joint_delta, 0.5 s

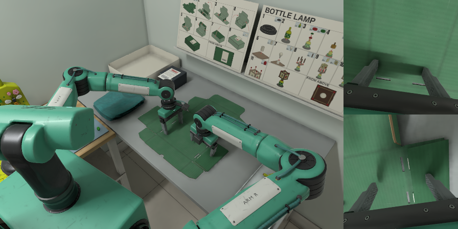R joints 100 29 -106 102 91 -68 84, 591 -64 26, 14 12 -98, -19 -97 -14, 99. L joints 96 31 -104 90 101 -74 -44, 629 115 16, -2 -14 -99, -98 19 0, 91. Torso joints 446. Base. Camera -18 -377 837, 59 45 -67, 57 -82 -5

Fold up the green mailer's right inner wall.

R562510541514588421491501 L489501495502491514500499 B500500500
